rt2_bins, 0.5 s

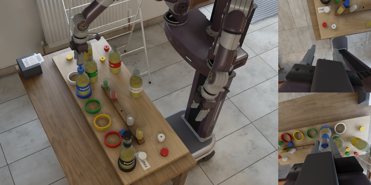R 609 -234 296, 16 0 -99, 0 -100 0, 33. L 305 346 336, 19 -8 -98, -35 -94 1, 60. Base. Camera 985 925 1478, -35 -54 -77, -86 51 4

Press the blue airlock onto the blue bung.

0 128 128 116 128 128 128 193 128 128 128 128 128 128 92 128 128 128
